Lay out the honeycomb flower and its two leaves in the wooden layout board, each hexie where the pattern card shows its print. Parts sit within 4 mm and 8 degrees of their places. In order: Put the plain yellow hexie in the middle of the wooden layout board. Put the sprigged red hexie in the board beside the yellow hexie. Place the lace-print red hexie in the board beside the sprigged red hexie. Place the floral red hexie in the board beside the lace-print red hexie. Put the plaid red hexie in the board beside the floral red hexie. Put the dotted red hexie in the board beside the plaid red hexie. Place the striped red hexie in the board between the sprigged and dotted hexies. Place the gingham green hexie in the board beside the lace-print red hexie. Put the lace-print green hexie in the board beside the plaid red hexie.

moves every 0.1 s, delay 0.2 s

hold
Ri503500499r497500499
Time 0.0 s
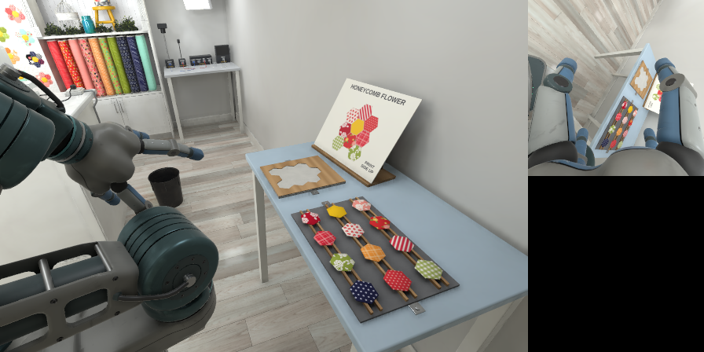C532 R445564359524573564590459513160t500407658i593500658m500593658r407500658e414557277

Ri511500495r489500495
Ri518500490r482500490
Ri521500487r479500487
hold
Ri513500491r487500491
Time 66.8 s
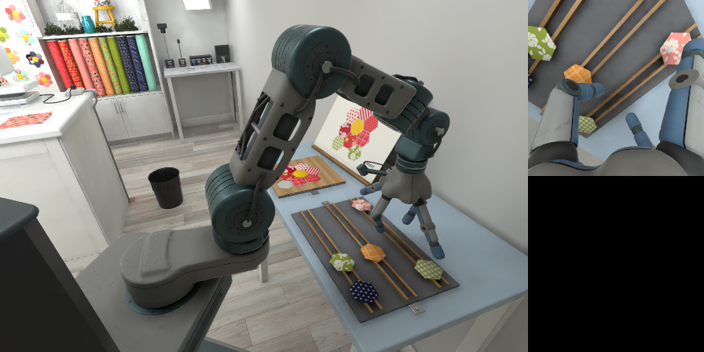C532 R579617375500600500594500533059t500461658i624500638m500539658r376500638e517518359

R516502457
R513504465
R509506478
R505507489
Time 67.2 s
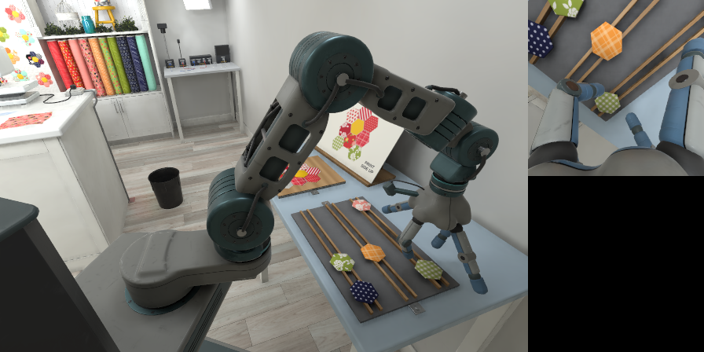C532 R586618356500600500594500533059t500461658i624500638m500539658r376500638e522520350

R501505496500499500500
R500502499
hold
R500500500
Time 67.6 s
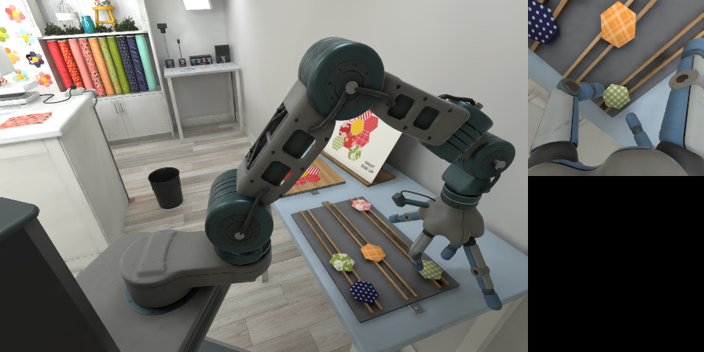C532 R587620353500600500594500534059t500461658i624500638m500539658r376500638e524521348

hold
hold
R500508501
R500515502
R500516501
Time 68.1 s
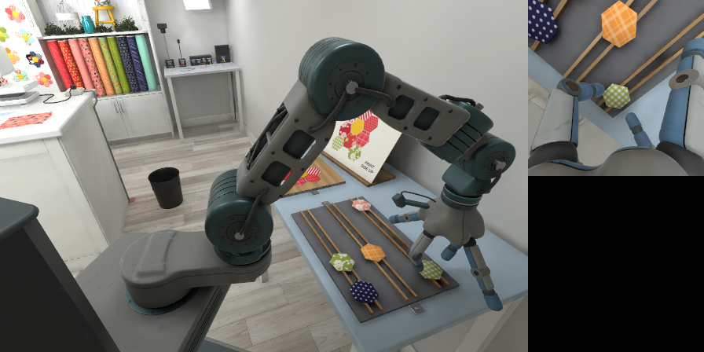C532 R587621353500600500594500534059t500461658i624500638m500539658r376500638e524521348

R499511500
R499505500
R500501500
hold
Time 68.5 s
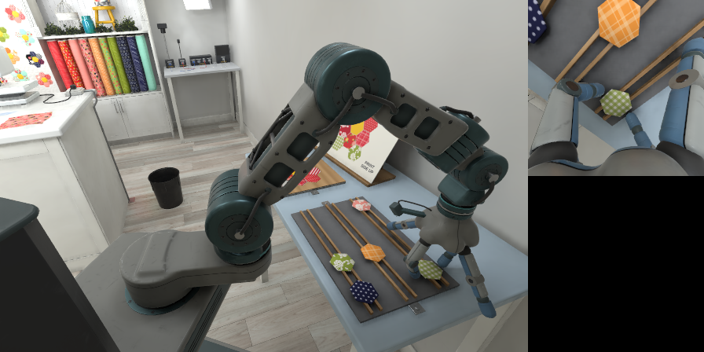C532 R587626353500600500594500534059t500461658i624500638m500539658r376500638e526523349

R500500500t500505500m500495500
hold
Rt500505500m500495500
Rm500498500
Ri499500501m500498500r501500501
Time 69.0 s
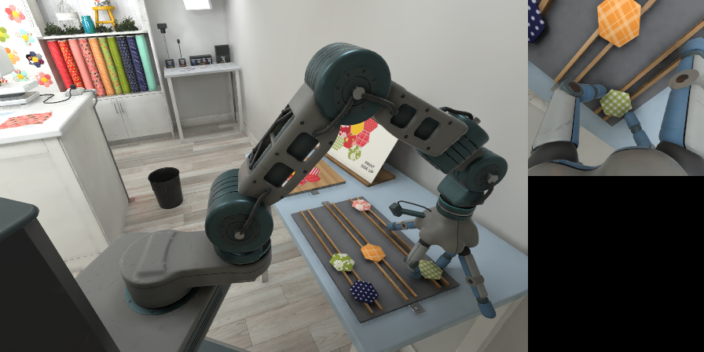C532 R587626354500600500594500534051t500465658i624500638m500535657r376500638e526523349

Rt500501500
R500498500i498500501r502500501
R500494500t500502499i499500501m500498499r501500501
R500489500i498500501r502500501
R500486500i498500502r502500502
R500488500t500501500
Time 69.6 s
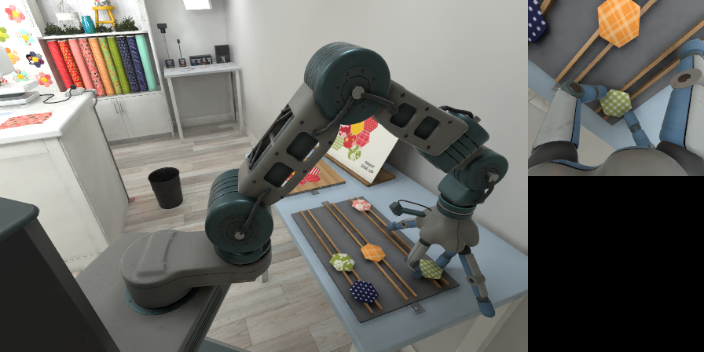C532 R587625354500600500594500534048t500466658i622500640m500534658r378500640e526522349

R500494501
hold
hold
Ri501500499r499500499
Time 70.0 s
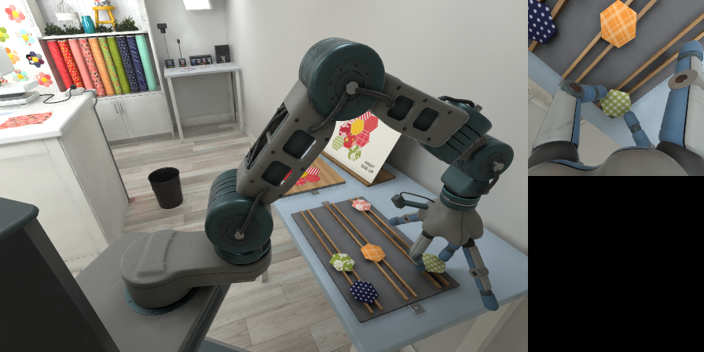C532 R587621354500600500594500534048t500467657i621500641m500534657r379500641e524521349

R497498505
R491494514
R482492527i499500501r501500501
R474492538499500500500
R470495545
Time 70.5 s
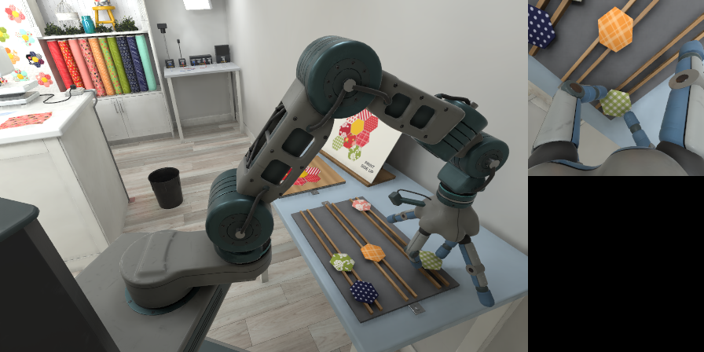C532 R585619358500600500594500534048t500467657i621500641m500534657r379500641e520519352

R469497547i501500499r499500499
R469499546
R469500546501501501500
R469500547i499500500r501500500e483495518
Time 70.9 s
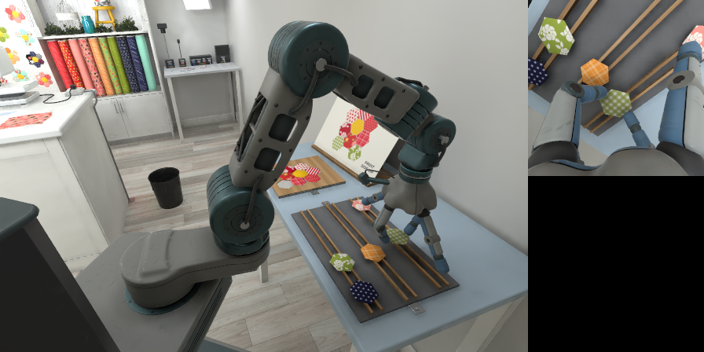C532 R572617376501600499594500533048t500467657i621500641m500534657r379500641e511515361

R469500547i499500501r501500501e483496518
R468500547500500500500m500498500e484497520
R468500548
R468500547
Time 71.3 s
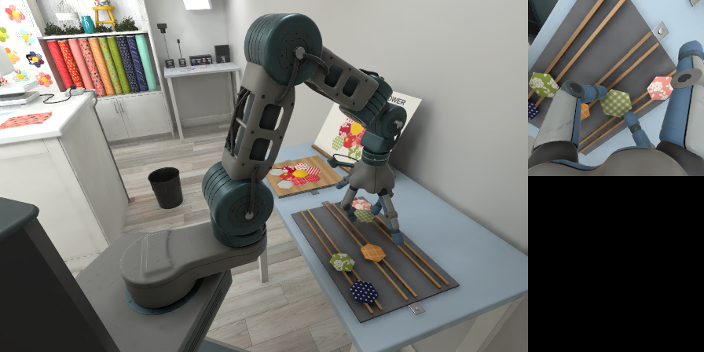C532 R560618393500600500595500532048t500467657i620500641m500534657r380500641e505513367

R469500547i501500499r499500499
R469500547
R469500547500501500500
R469500547
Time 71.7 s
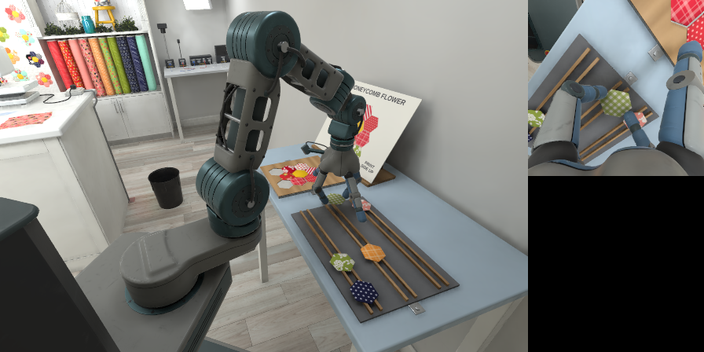C532 R544618416500600500595500532048t500467657i621500641m500533658r379500641e496512379

R469500547
R469500547
R469500547
R468500547
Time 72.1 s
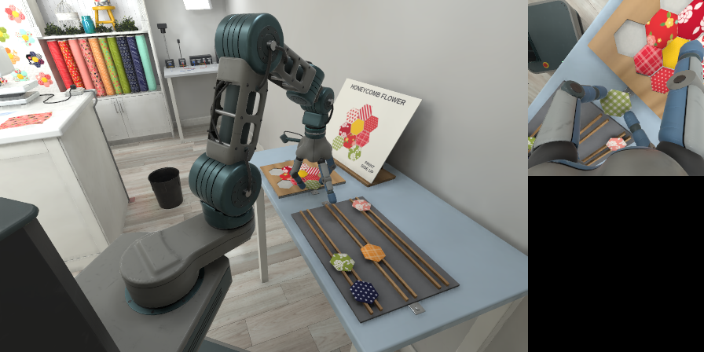C532 R530618436501600499595500531048t500467657i621500641m500533658r379500641e491514391

R468500547
R470501545
R472504542501501501500
R477509535
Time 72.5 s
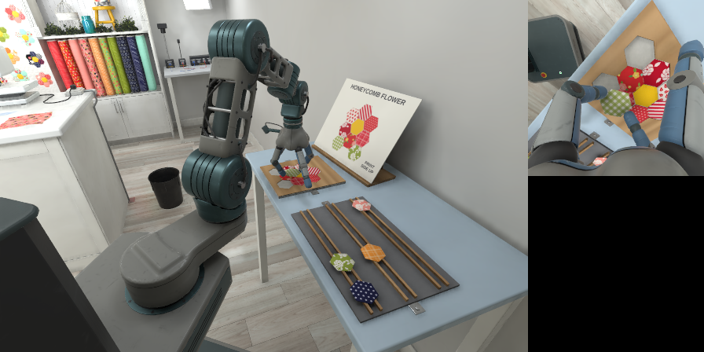C532 R516618456500600499595500531048t500467657i621500641m500533658r379500641e485517403

R484515524
R491516514
R497514506
R500509501
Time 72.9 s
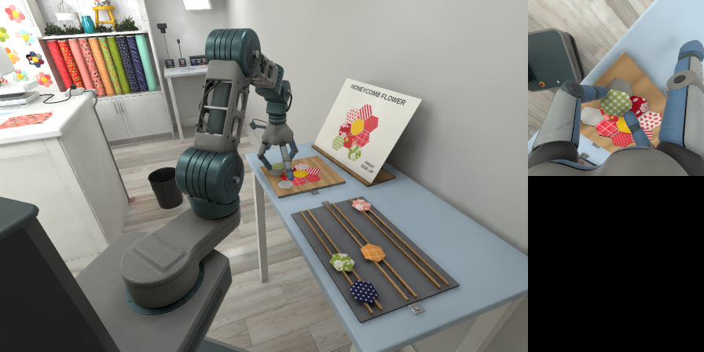C532 R507622469500600499595501530048t500467657i621500641m500533658r379500641e483521413

R500504499
hold
hold
hold
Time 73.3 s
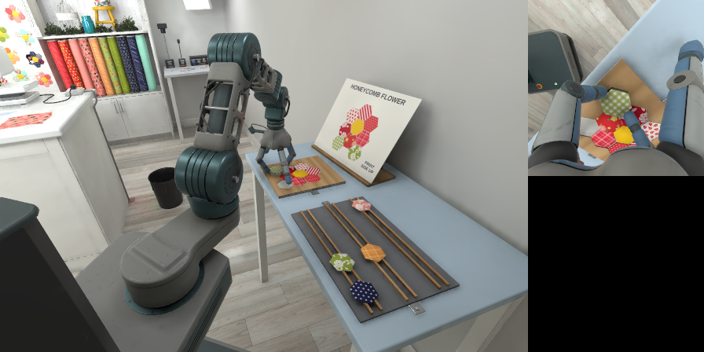C532 R506626470500600500595500530048t500467657i621500641m500533658r379500641e483522413

R500501500
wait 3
Rt500501500m500499500
Rt500499500m500501500
Rt500496500m500504500
hold
R500500500
Rt500498500m500503500
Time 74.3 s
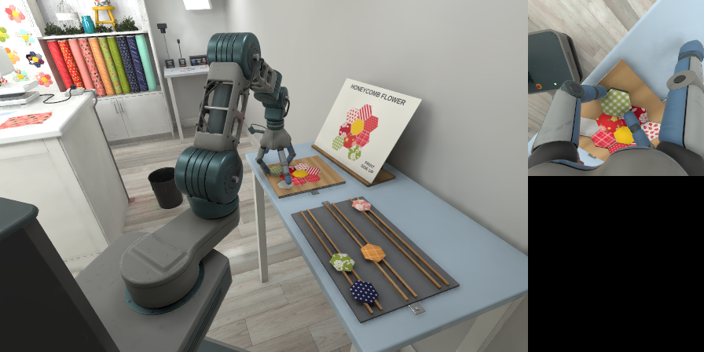C532 R506626470500600500595500531050t500465657i621500641m500534657r379500641e483522413

Rm500503500
hold
Rm500501500
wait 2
R501490497t500499500m500501500
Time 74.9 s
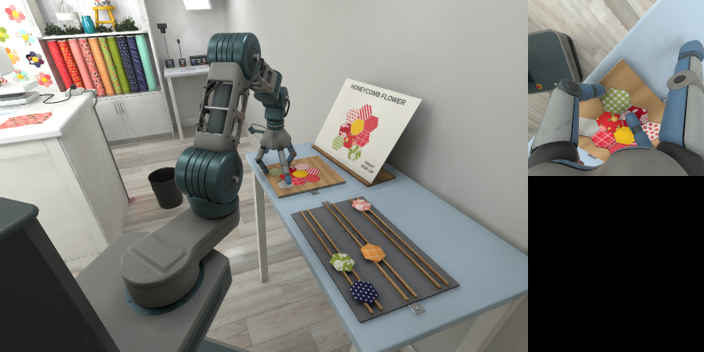C532 R506626470500600500595500530057t500462657i621500641m500538657r379500641e483522413

R503480492
R508478476500499499500t500499500i501500499r499500499
R512484460i502500498r498500498
R514491451500498500500
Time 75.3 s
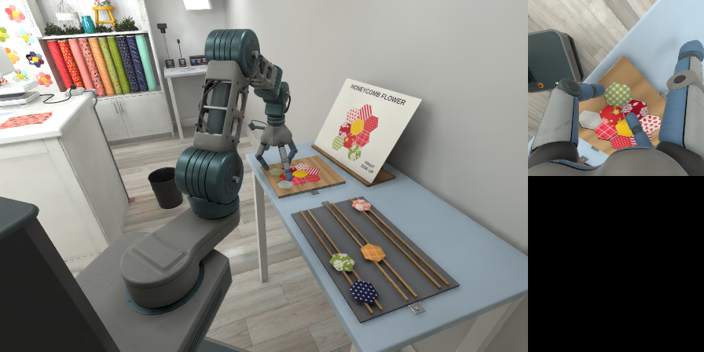C532 R508619465500600500595500531058t500461657i621500641m500539657r379500641e482518408

R514497449499498501500i502500498r498500498e506488462
R514500449499498501500
R515500448499498500500
R515499448499498500500
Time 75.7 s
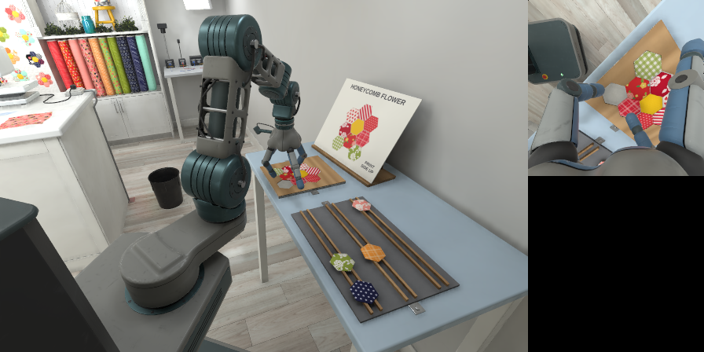C532 R514617444500600500594500534059t500461657i623500639m500539657r377500639e484512391

R515500448499498500500
R515500449500498500500
R515500449500497500500
R515500448
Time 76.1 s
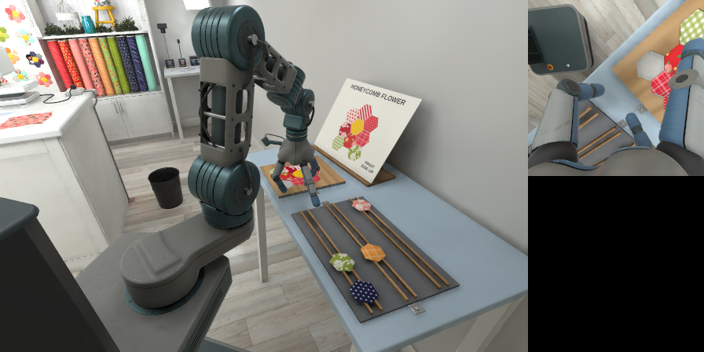C532 R521617422500600501593499537059t500461657i624500638m500539657r376500638e484509376

R515500448499498500500
R515499448499498500500
R515499449499498500500
R515500449499498500500
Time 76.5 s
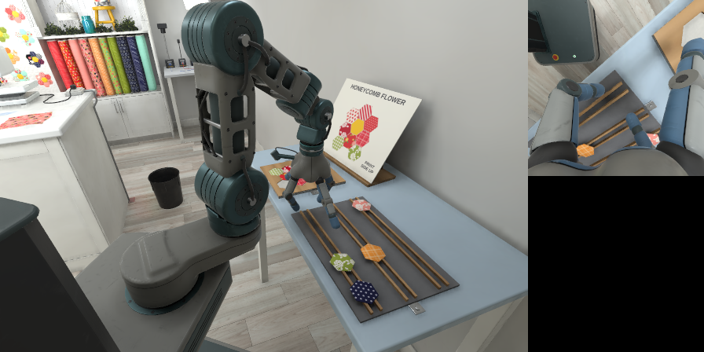C532 R528617399500600501591499540059t500461657i624500638m500539657r376500638e483509363

R515500449499498500500
R515500448
R514501449499499500500
R513502456500499500500
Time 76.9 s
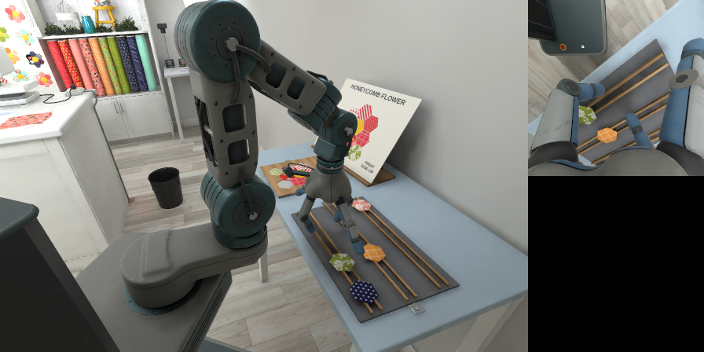C532 R535617377500600500590500543059t500461657i624500638m500539657r376500638e483509352

R511503464500499500500
R507506476
R504508487
R501506496499500500500
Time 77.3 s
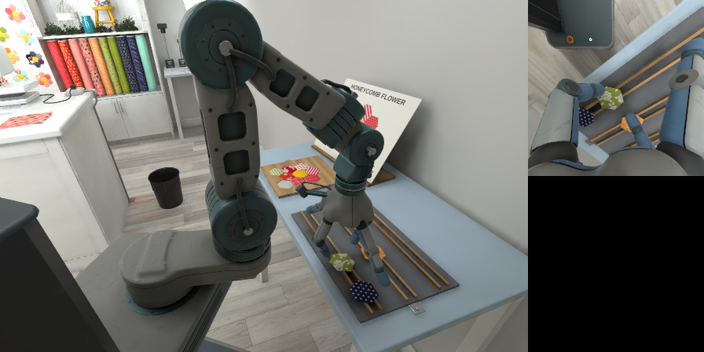C532 R540619362500600501590500545059t500461657i624500638m500539657r376500638e485509346

hold
hold
R500499500
hold
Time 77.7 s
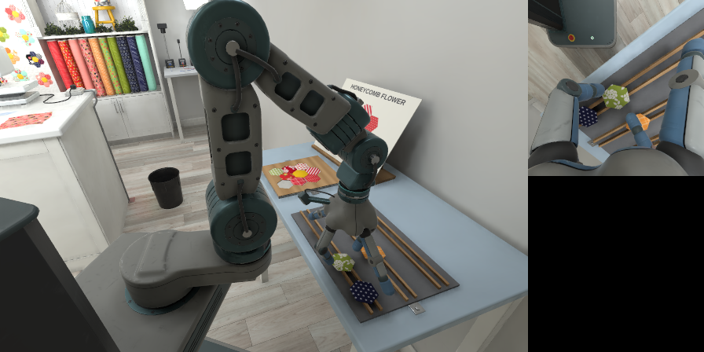C532 R540620361500600500590500545059t500461657i624500638m500539657r376500638e487509346

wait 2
R500509500
R500516500
R501516500
R500511500
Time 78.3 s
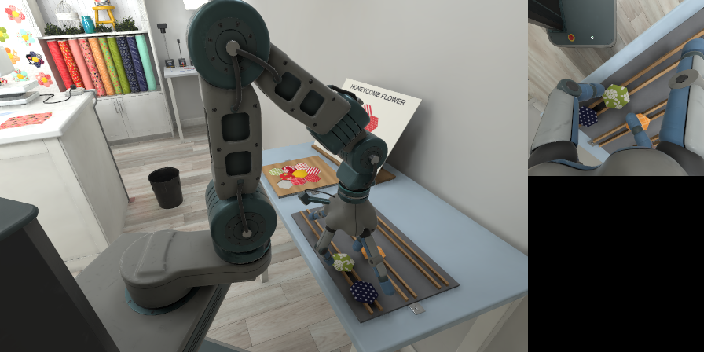C532 R540621361500600500590500545059t500461657i624500638m500539657r376500638e488509347

R500505499
hold
R500500500
Rt500505500m500496500
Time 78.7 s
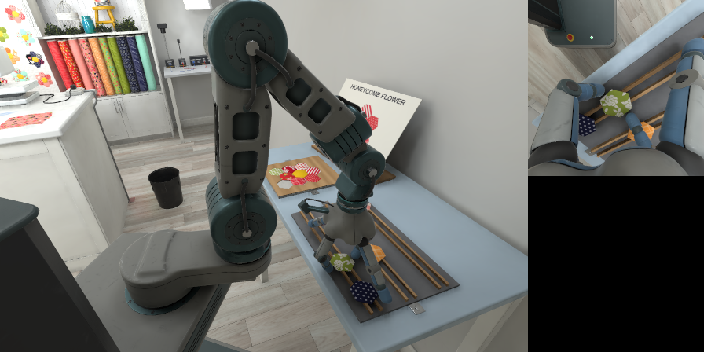C532 R541626360500600500590500545059t500461657i624500638m500539657r376500638e492509348

hold
Rt500505500m500496500
Rt500505500m500496500
Rt500503500m500496500
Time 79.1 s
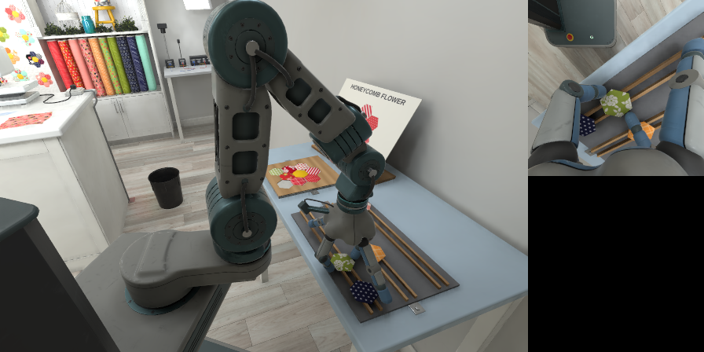C532 R540626360500600500590500545051t500466657i624500638m500535657r376500638e492509348

Rt500501500m500499500
R501499500i499500501r501500501
R501496500
R500492500t500502499m500498499
R499488499i499500501r501500501e490499493
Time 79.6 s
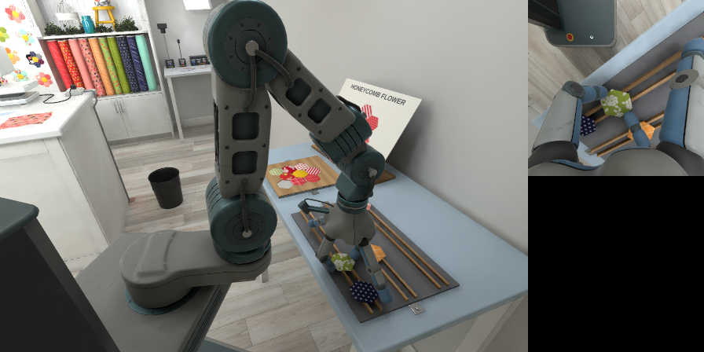C532 R541626361500600500590500545048t500467658i624500639m500534658r376500638e492509348

R500486500
R500491500t500501500
hold
hold
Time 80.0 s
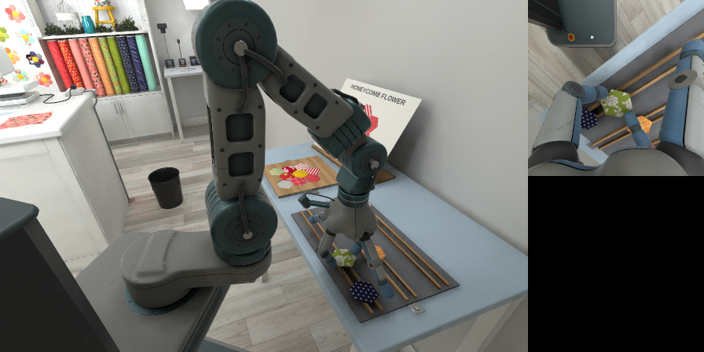C532 R541621360500600500590500544047t500468657i622500640m500534657r378500640e488509346

hold
R497496510
R493492523
R489492538500501500500
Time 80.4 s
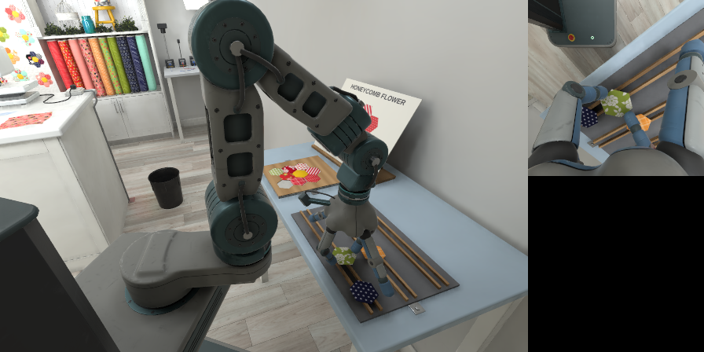C532 R540621361500600500590500544047t500468657i622500640m500534657r378500640e488509346

R486494549500502500500
R484496554500502500500
R484499554500502500500
R484500553500503501500
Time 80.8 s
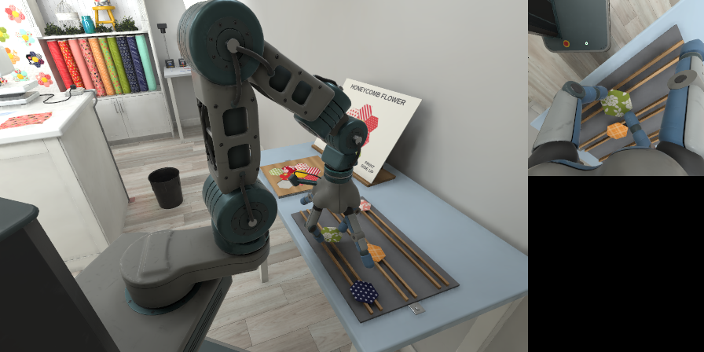C532 R534617381501600499591500542047t500468657i622500640m500534657r378500640e484509354

R484500553501503501500
R484500554501503500500
R484500554501503500500
R484500554500503500500
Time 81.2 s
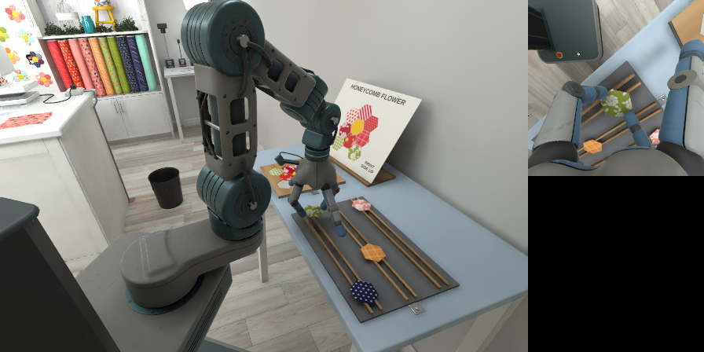C532 R527618404500600499592500538047t500468657i622500640m500534657r378500640e484509366

R484500554500502500500
R484500554501502500500
R484501553501502500500
R486503549501503500500
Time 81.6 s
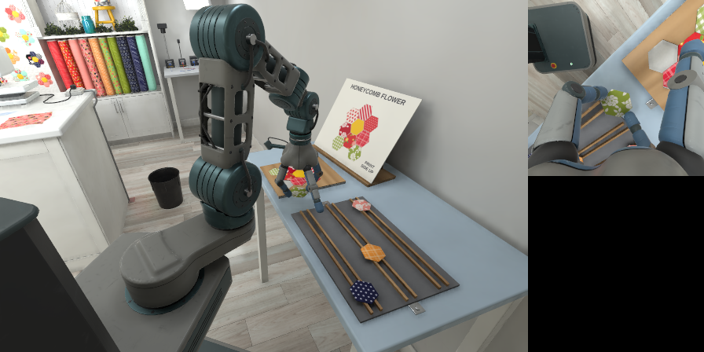C532 R520618424500600499594501535047t500468657i622500640m500534657r378500640e484510377

R487506544
R490511533501502500500m500498500
R494516521
R498516510
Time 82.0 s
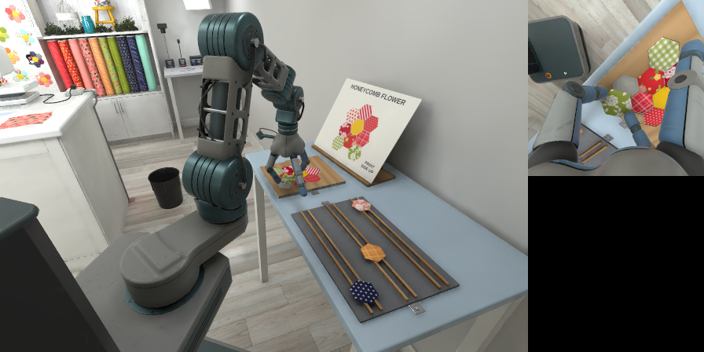C532 R513620445500600499595501531047t500468657i622500640m500534657r378500640e484513395

R500512503
R500506500
hold
hold
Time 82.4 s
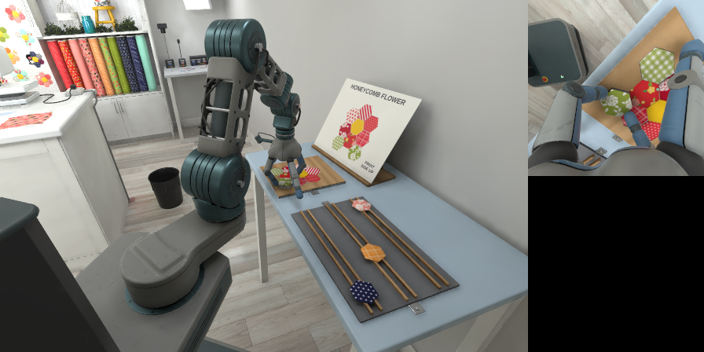C532 R513626448500600500595500531047t500468657i622500640m500534658r378500640e485515399

R500500500
hold
hold
Rm500499500
Rt500499500m500499500
Rt500498500m500502500
Rt500496500m500504500
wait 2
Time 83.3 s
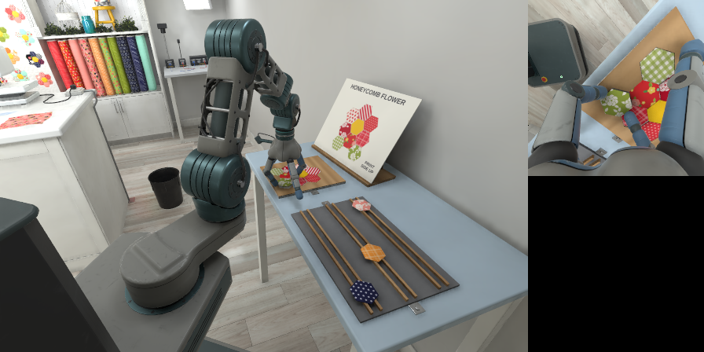C532 R513626448500600500595500531051t500466658i622500640m500535658r378500640e485515399

Rt500499500m500502500
hold
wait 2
R501490498500501499500t500487500i501500499m500512500r499500499
R501479495501500498500t500481500m500518500
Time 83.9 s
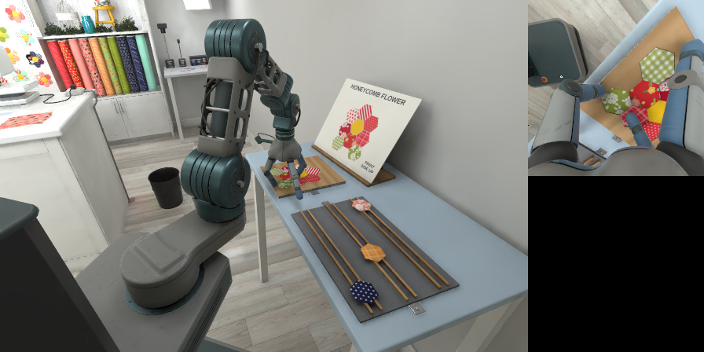C532 R513626448500600500595500531056t500464658i622500640m500538658r378500640e485515399

R503466489503500495500m500515500
R507458483504500492500i501500499r499500499e481487458
R513458475505500489500i501500499r499500499e480489451
R518464468506500488500
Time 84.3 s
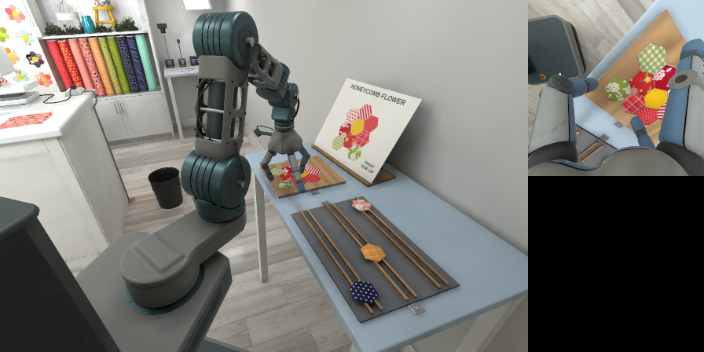C532 R515612444507600504595492530090t500445658i623500639m500554658r377500639e480511387

R523473464507500487500m500501500
R527481461507500485500
R530485459507500484500
R529486460507500485500
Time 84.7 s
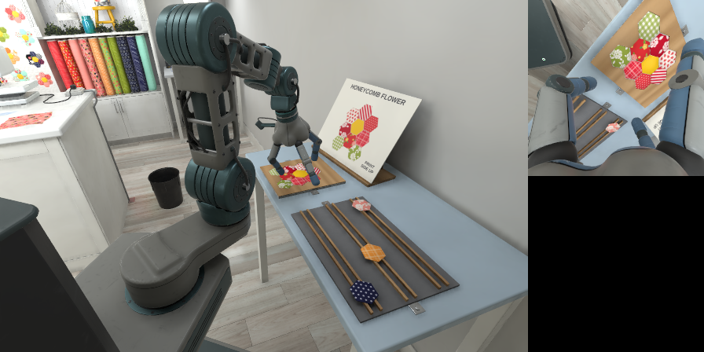C532 R523601432523596514592474529091t500445658i624500639m500555658r376500639e473509370

R522489468506501489500
R515492478504501492500
R513494484503500493500e502504475
R513495484503500494500e520501465
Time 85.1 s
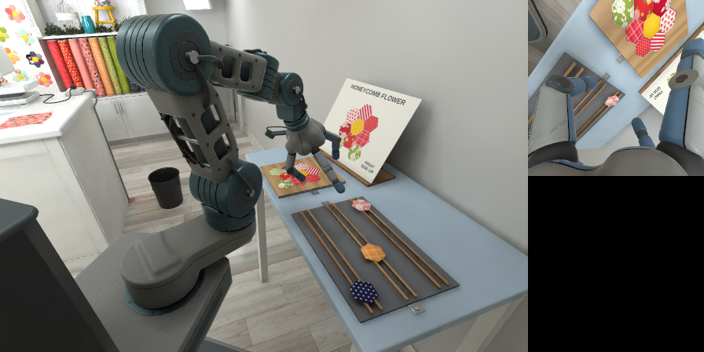C532 R535595416542587524585453524091t500445658i624500639m500555658r376500639e465512349

R514494481503500494500e531499459
R516493477504500492500e530497457
R517491475505500490500e522497459
R515492478506500490500e515496467
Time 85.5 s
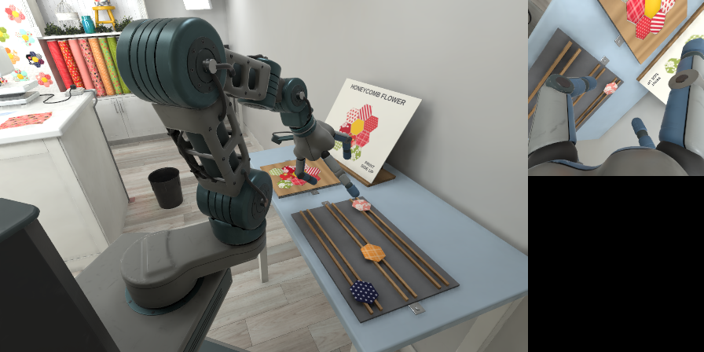C532 R542592408551581528579443521091t500445658i624500639m500555658r376500639e475512333

R510494485505500491500e510496477
R505497492503500494500e505497487
hold
hold
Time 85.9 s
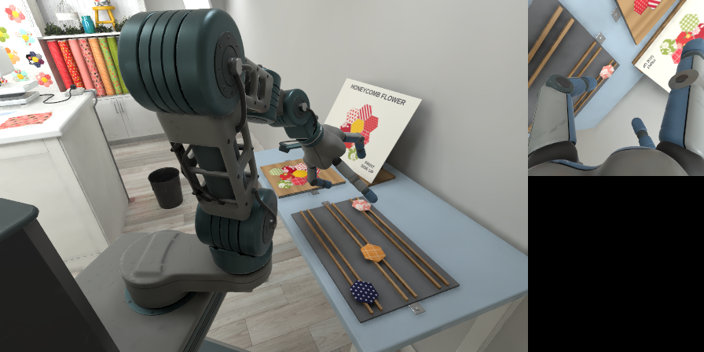C532 R547589401560573534572433517091t500445658i624500639m500555658r376500639e480511324

R500500500
hold
R500500500
hold
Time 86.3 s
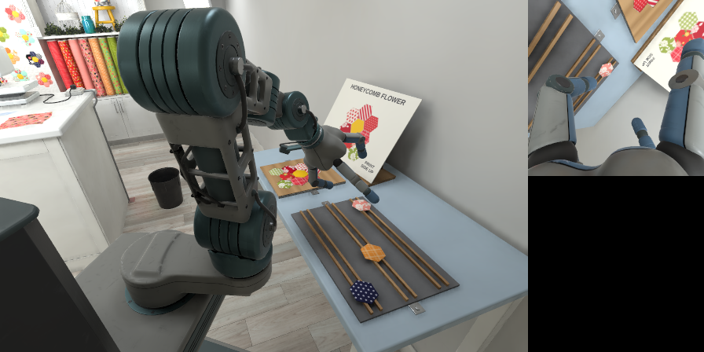C532 R548589401561572534571432516091t500445658i624500639m500555658r376500639e480511323

hold
hold
hold
hold
